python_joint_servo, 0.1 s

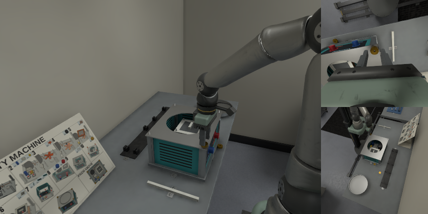R joints 80 -1 50 128 1 53 154, 336 -174 209, 0 0 -100, 9 100 0, 38. Torso joints 510. Base. Camera 186 468 671, 41 -80 -44, -90 -44 -5
arm.servo_j([1.405, -0.013, 0.867, 2.233, 0.016, 0.918, 2.686])
arm.gripper.move(0.038)
torso.move(0.510)
base.move(0.000, 0.000, 0.000)

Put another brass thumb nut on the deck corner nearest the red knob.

arm.servo_j([1.409, -0.023, 0.858, 2.224, 0.025, 0.934, 2.633])
arm.gripper.move(0.043)
